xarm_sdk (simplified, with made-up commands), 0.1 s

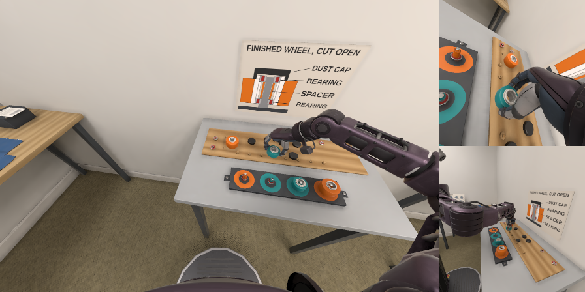R 486 -205 934, 1 0 -100, 65 76 0, 42, tips 13 10 104, 20 65 105, 5 64 105, -8 34 49, -18 33 45. Base. Camera 129 -2 1362, 66 1 -75, 1 -100 0
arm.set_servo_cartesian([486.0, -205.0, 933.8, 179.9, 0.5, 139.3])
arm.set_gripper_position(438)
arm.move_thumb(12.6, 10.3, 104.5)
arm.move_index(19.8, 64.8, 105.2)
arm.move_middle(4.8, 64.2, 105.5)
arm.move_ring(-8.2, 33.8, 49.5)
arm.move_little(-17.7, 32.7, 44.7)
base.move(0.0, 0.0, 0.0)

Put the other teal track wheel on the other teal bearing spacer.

arm.set_servo_cartesian([431.1, -194.4, 934.3, 180.0, 0.0, 144.3])
arm.set_gripper_position(281)
arm.move_thumb(13.6, 29.7, 101.1)
arm.move_index(18.7, 54.5, 103.5)
arm.move_middle(5.4, 54.1, 102.3)
arm.move_ring(-8.3, 34.4, 48.4)
arm.move_little(-17.7, 33.7, 43.9)
base.move(-0.1, -0.1, 0.0)
